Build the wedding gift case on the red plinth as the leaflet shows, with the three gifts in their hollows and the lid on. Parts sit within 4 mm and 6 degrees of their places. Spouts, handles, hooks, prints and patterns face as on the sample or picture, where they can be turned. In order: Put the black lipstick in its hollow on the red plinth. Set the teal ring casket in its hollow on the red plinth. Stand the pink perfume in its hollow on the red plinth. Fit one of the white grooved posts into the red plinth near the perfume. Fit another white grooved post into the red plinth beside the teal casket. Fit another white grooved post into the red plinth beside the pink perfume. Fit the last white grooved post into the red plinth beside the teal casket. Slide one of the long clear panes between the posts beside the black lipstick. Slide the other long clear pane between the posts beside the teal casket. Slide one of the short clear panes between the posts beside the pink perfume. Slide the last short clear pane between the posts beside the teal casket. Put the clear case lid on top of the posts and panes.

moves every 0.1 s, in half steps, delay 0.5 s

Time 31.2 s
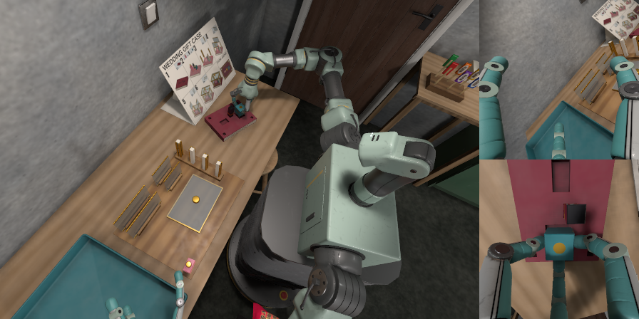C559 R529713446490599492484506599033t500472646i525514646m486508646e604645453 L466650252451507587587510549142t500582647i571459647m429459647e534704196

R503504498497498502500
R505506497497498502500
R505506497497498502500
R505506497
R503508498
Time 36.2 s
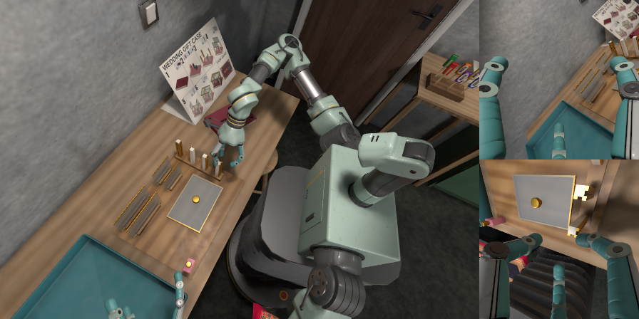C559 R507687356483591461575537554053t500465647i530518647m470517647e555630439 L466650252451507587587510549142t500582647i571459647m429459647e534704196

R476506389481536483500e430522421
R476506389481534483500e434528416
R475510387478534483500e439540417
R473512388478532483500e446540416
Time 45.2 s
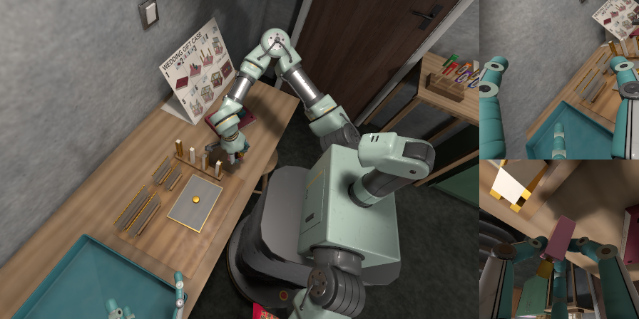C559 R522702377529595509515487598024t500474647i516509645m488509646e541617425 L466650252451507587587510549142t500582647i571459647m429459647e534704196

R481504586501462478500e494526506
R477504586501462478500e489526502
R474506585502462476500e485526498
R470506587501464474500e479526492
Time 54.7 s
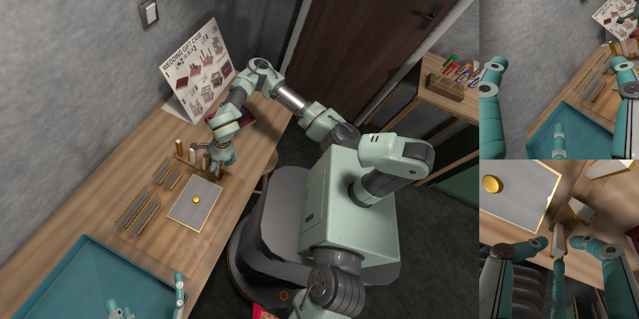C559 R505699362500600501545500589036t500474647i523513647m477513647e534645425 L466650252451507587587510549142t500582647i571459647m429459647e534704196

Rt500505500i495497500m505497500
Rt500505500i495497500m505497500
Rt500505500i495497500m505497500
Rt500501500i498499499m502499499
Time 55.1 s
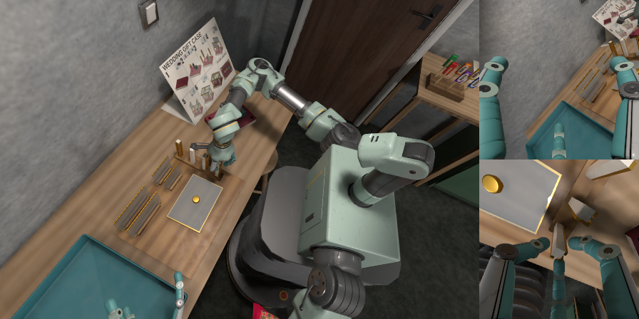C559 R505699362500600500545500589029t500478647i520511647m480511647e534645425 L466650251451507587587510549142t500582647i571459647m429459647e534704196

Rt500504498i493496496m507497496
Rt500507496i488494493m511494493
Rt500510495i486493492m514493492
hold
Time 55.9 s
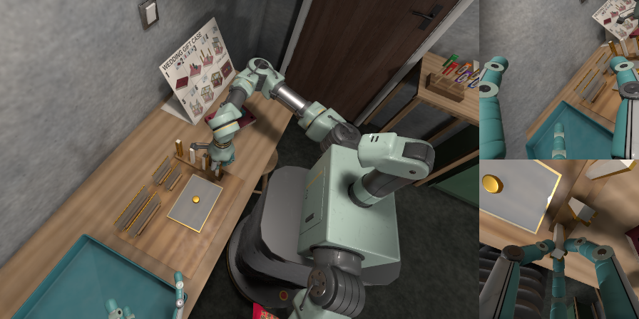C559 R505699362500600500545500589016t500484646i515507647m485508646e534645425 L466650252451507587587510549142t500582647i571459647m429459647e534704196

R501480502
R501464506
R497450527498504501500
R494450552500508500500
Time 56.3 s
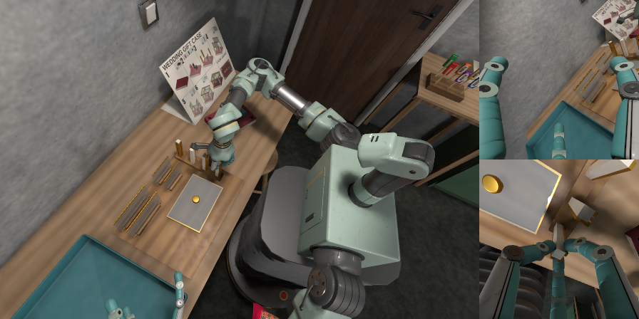C559 R505699362500600500545500589015t500485646i514507646m485507646e534645425 L466650251451507587587510549142t500582647i571459647m429459647e534704196

R487458584500514500500i486495494m514495493
R484470607500516500500
R481480621500520500500
R482486622500520500500
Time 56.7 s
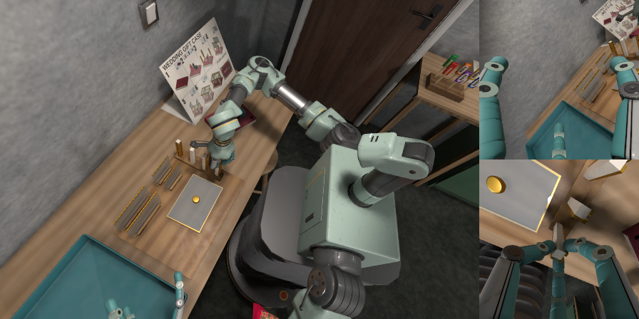C559 R505696362500600500545500589015t500485646i514507646m485507646e534643425 L466650251451507587587510549142t500582647i571459647m429459647e534704196

R480490623500520500500
R482492622500520500500
R480494623501520502500
R480496623503520501500
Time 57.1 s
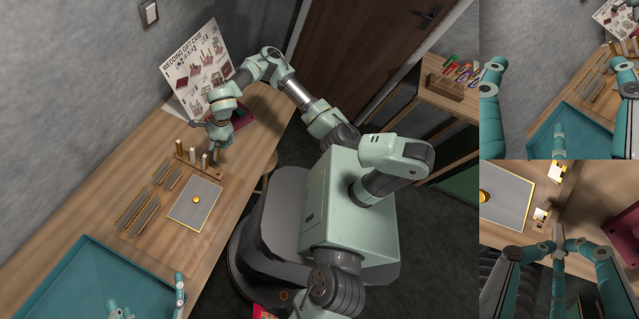C559 R502689378500600500553500585015t500486645i515507647m486508646e543638432 L466650252451507587587510549142t500582647i571459647m429459647e534704196

R480500623503518501500t500506497i485496493
R481502621503518501500
R484512610501518502500
R486522594501516502500
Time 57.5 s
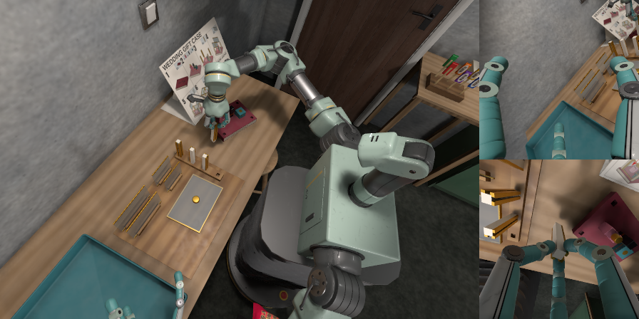C559 R498687401500600499563500577015t500486645i515507647m486508646e554637440 L466650252451507587587510549142t500582647i571459647m429459647e534704196

R492532561500510500500
R496532528
R500522507
hold
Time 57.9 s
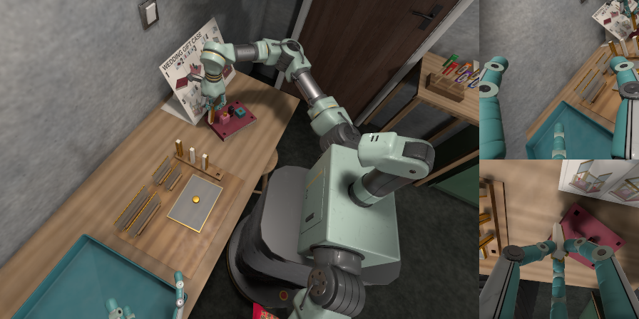C559 R493688424500600500572500569015t500486645i514508647m486508646e561636443 L466650252451507587587510549142t500582647i571459647m429459647e534704196

hold
R503496498501500502500m514496493
hold
R502498499
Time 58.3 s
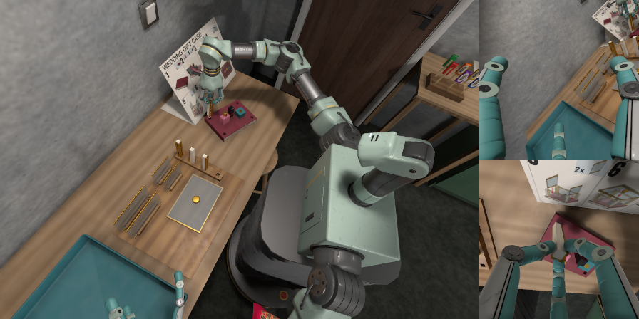C559 R492694434500600500576500565015t500486645i514508647m485508646e562639444 L466650252451507587587510549142t500582647i571459647m429459647e534704196

hold
R503500501
R506502503
R506506503
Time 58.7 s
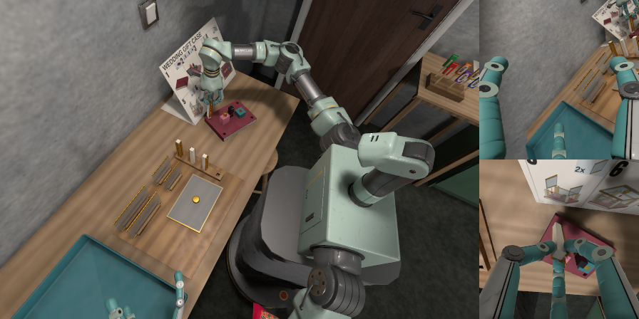C559 R492694434500600500576500565015t500486645i514508647m485508646e562640444 L466650252451507587587510549142t500582647i571459647m429459647e534704196

R505508501t500505498i485495492m515496493
R502506499
R501504497502500499500
R501502497503500498500
R500502496504500495500
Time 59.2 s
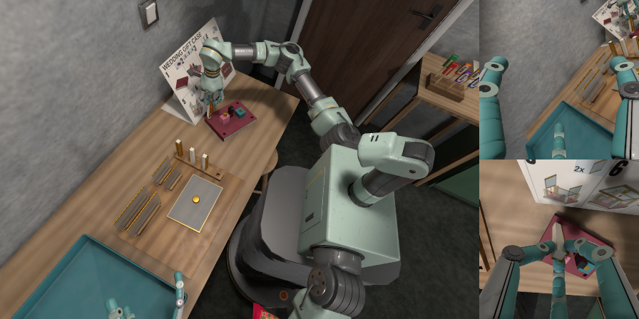C559 R492695435500600500576500565015t500486645i514508647m485508646e562640445 L466650252451507587587510549142t500582647i571459647m429459647e534704196

R498504497504500495500
R498504497504498495500
R498504497505498497500
hold
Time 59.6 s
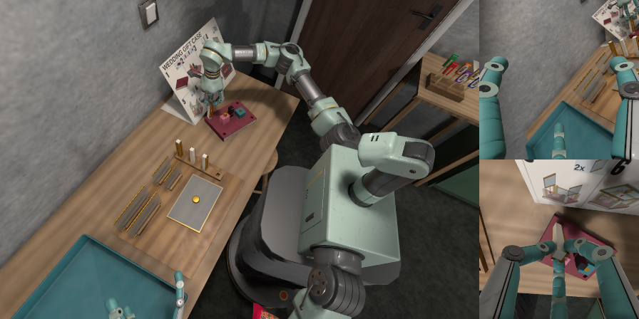C559 R492696435500600501576500565015t500486645i514508646m486508646e562641445 L466650252451507587587510549142t500582647i571459647m429459647e534704196

R501502497
R502502499502500499500
hold
hold
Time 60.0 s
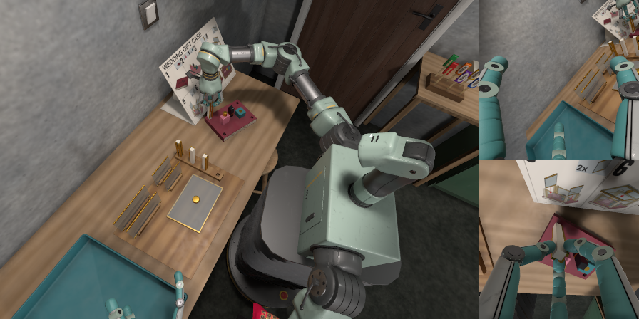C559 R491697434503600503576496565015t500486645i514508646m486508646e560640444 L466650252451507587587510549142t500582647i571459647m429459647e534704196

Rt500503499i488497495m512497495
Rt500501500i496499499m504499499
Rt500499500i501500500m499500500
Rt500498500i502501500m498501500
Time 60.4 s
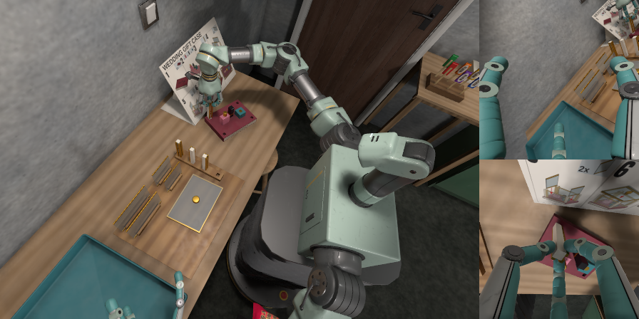C559 R491697434503600505576494565015t500486645i514508646m486508646e559640443 L466650252451507587587510549142t500582647i571459647m429459647e534704196

Rt500497500i502502500m497502500
Rt500495500i503502500m497502500
Rt500495501i504503500m496503500
Rt500495501
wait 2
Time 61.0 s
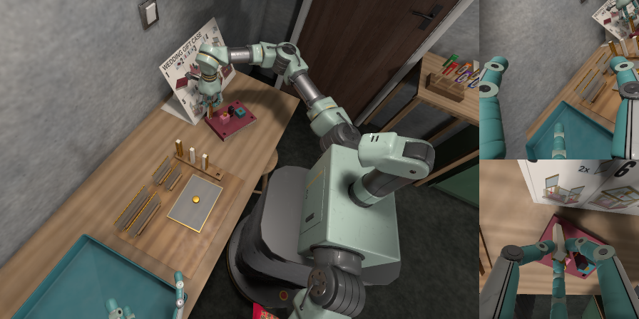C559 R491697434503600505576494565019t500484646i516509647m484509647e559640443 L466650252451507587587510549142t500582647i571459647m429459647e534704196

Rt500499500
R502488499t500499500
R503476501
R503466501497500502500
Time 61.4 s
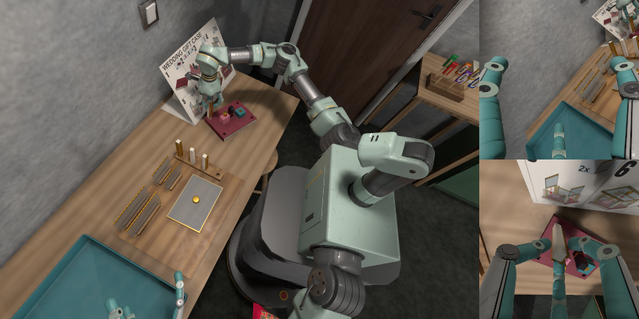C559 R491697434503600505576494565030t500478646i520512647m480512647e559640443 L466650252451507587587510549142t500582647i571459647m429459647e534704196

R504464502493500504500t500504500i496498500m504498500
R504470502491500505500t500505500i495497500m505497500
R504478502493500504500t500505500
R503488501495500503500t500505500i495497500m505497500
Rt500505500i495497500m505497500
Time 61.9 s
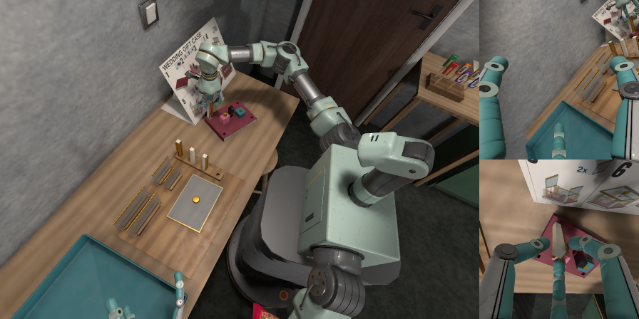C559 R491695434503600505576494565031t500477647i520512647m479512647e559639443 L466650252451507587587510549142t500582647i571459647m429459647e534704196

Rt500505500i495497500m505497500
Rt500505500i495497500m505497500
Rt500505500i495497500m505497500
Rt500505500i495497500m505497500
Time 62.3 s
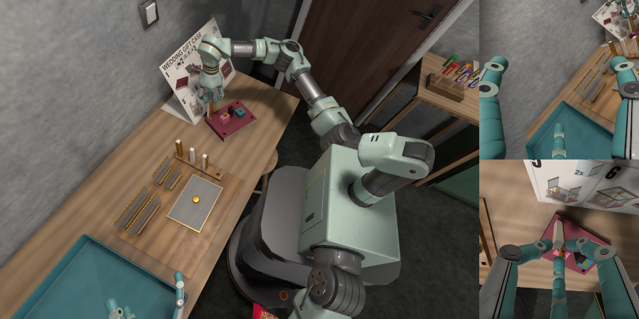C559 R491690434501600501576499565021t500482647i516509647m484509647e561637444 L466650252451507587587510549142t500582647i571459647m429459647e534704196

Rt500505500i495497499m505497499
Rt500505500i495497499m505497499
Rt500501499i497498498m503498498
Rt500504498i494496497m506496497
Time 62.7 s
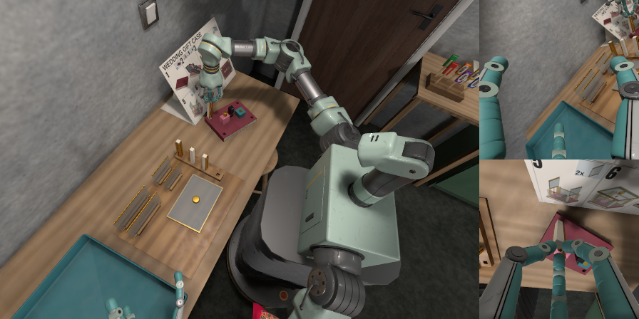C559 R491690434500600500576500565009t500488647i511506647m489506647e561637444 L466650252451507587587510549142t500582647i571459647m429459647e534704196

R502496496i493496497m507496497
Rt500505498
Rm506497497
hold
hold
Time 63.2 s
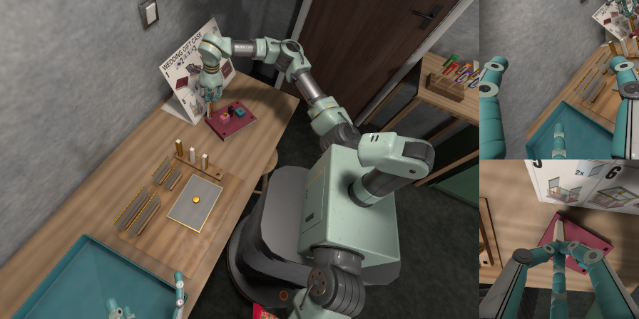C559 R491690434500600500576500565000t500492647i507504647m493504647e561637444 L466650252451507587587510549142t500582647i571459647m429459647e534704196

R501504502e495512499
R502512503
R502516503
R503518501
R503524501
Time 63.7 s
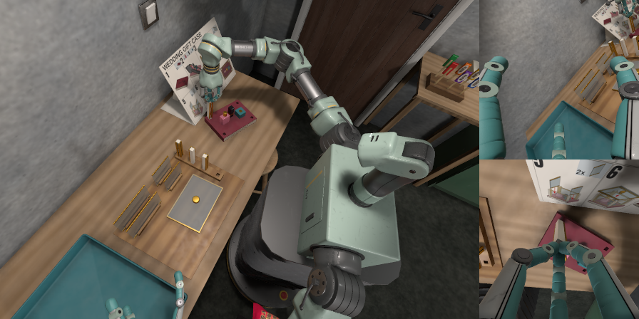C559 R491690434500600500576500565000t500492647i506503648m494503647e561637444 L466650252451507587587510549142t500582647i571459647m429459647e534704196

R503528501t500504498i495497497
R504532502m505497497
R504536502t500507496i492496495m508496495
R504536502m509496496
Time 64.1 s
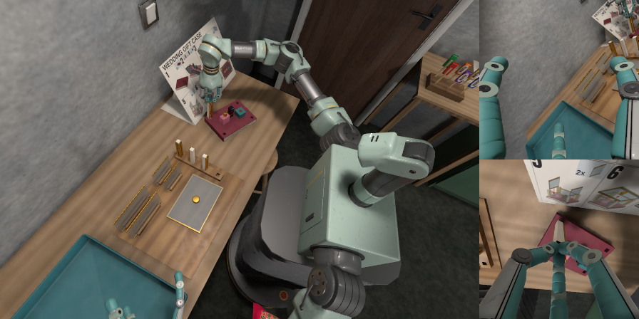C559 R491691434500600500576500565000t500492647i506503647m493503647e561639444 L466650252451507587587510549142t500582647i571459647m429459647e534704196

R504536502m509496496
R504524502501500497500t500505498i495498498m505498498
R504508502t500499499i501501500m499501500
R504494502t500496500i505503501m495504501
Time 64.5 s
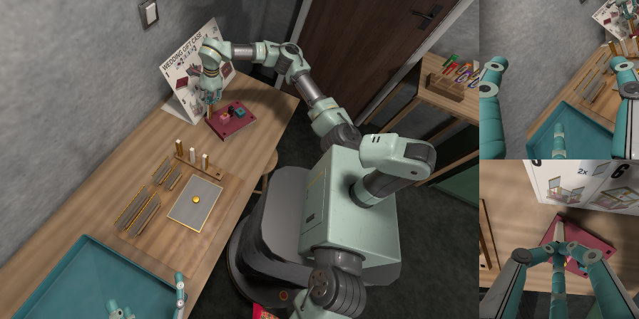C559 R491694434500600500576500565000t500492647i506502646m494503646e561640444 L466650251451507587587510549142t500582647i571459647m429459647e534704196

R504484502t500496500i505504501m495504501
R505482501m496503501
hold
hold
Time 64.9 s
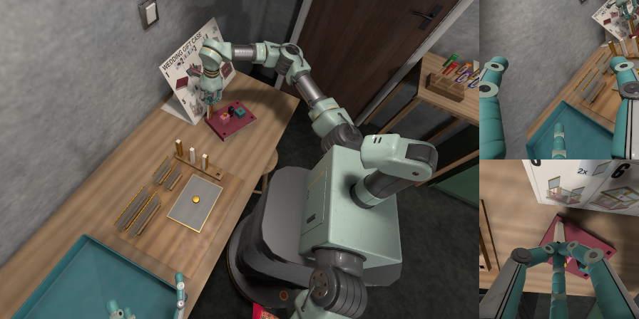C559 R491694434499600501576500565000t500492647i506503646m494503645e561641444 L466650251451507587587510549142t500582647i571459647m429459647e533704196

R502496499
hold
hold
hold
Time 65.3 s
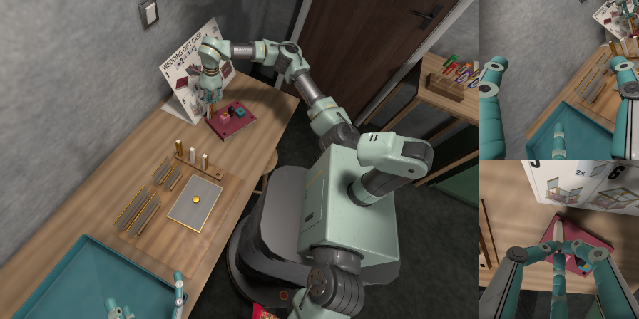C559 R491692434500600500576499565008t500488647i511506646m490506646e561639444 L466650252451507587587510549142t500582647i571459647m429459647e533704196

R500484493500504500500t500492500i507504500m493504500
R495474484500510500500t500486500i512507500m488507500
R487468470500518500500i511506500
R479472457500528500500
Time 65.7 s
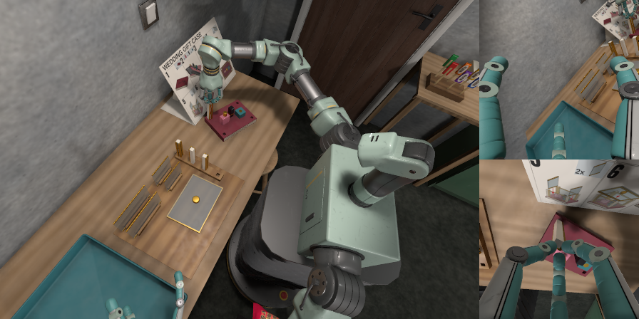C559 R491692434500600500576499565009t500488647i511507647m489506647e561639444 L466650252451507587587510549142t500582647i571459647m429459647e534704196

R475476445500534500500
R472480440501538502500
R470484437501540502500
R470488437500540500500
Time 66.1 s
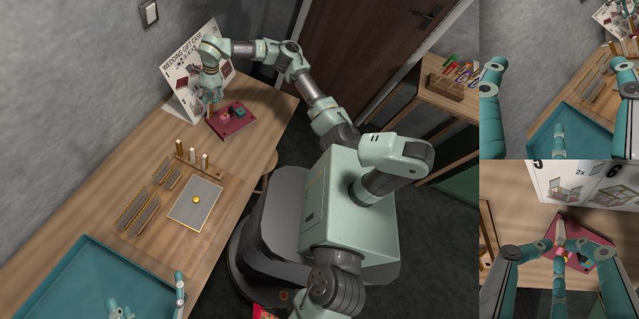C559 R491689433500600500578499562026t500478647i518511647m482510646e560638444 L466650252451507587587510549142t500582647i571459647m429459647e534704196

R470490437498540501500
R471492438498540501500
R471494438500540500500
R471494438500540500500
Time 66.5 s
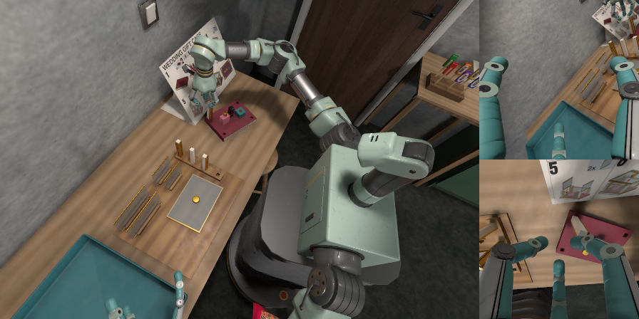C559 R486685423500600501590500543036t500474647i523513647m477513647e554636440 L466650252451507587587510549142t500582647i571459647m429459647e534704196

R471496438500540500500
R472498437500540500500
R472502437500542500500
R471504438501542502500
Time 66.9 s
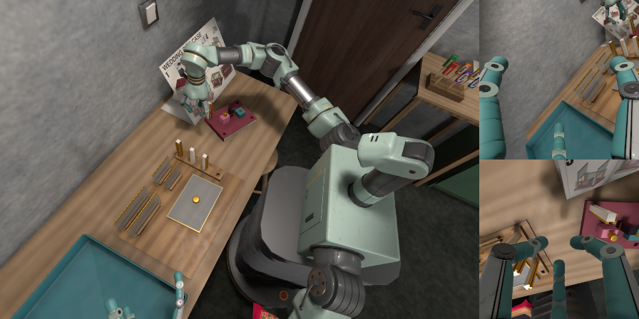C559 R479684411500600500598500519037t500474647i523513647m477513647e546636435 L466650252451507587587510549142t500582647i571459647m429459647e534704196

R471506438499540503500
R471508438500538500500e454524450
R474512444500536500500e457522451
R478518450500532500500
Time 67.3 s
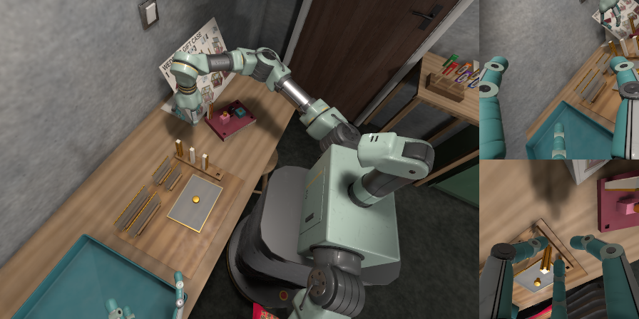C559 R474684399501600500600499493037t500474647i523513647m477513647e538637428 L466650252451507587587510549142t500582647i571459647m429459647e534704196

R486524469501522502500
R493524483498512501500
R500518496498506501500
hold
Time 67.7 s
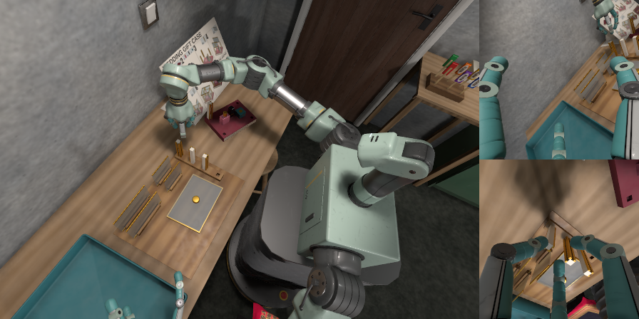C559 R467685387500600500594500467037t500474647i523513647m477513647e530639420 L466650252451507587587510549142t500582647i571459647m429459647e534704196

hold
hold
hold
hold
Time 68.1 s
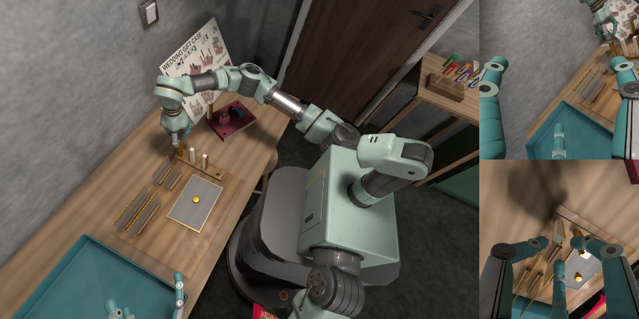C559 R464690381501600500589500455037t500474647i523513647m477513647e526643415 L466650251451507587587510549142t500582647i571459647m429459647e533704196

hold
hold
R504498502
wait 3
R502508503500498500500
R502520503
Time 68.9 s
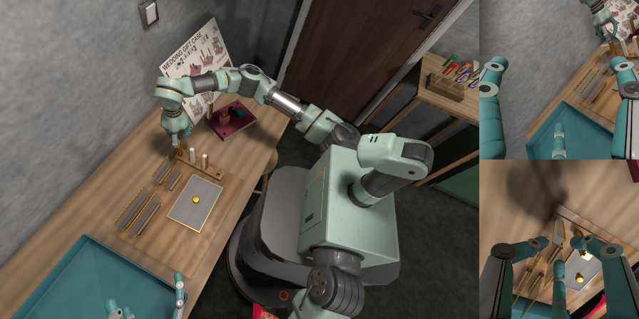C559 R464691382500600500589500454037t500474647i523513647m477513647e526644415 L466650251451507587587510549142t500582647i571459647m429459647e533704196

R502530503
R503534501
R503530501
R503526501
R503514501
hold
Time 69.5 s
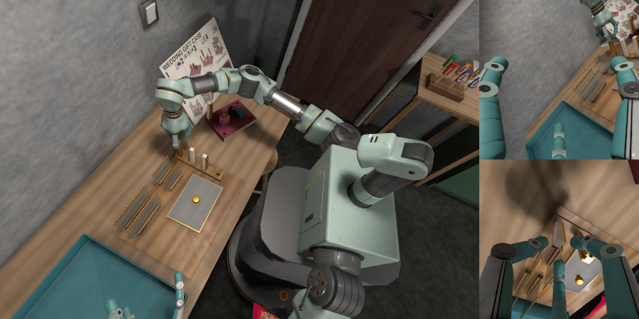C559 R464693382500600500589500455037t500474647i523513647m477513647e526645415 L466650251451507587587510549142t500582647i571459647m429459647e533704196

hold
Rt500505500i496498500m504498500
hold
Rt500505500i496497500m504497500
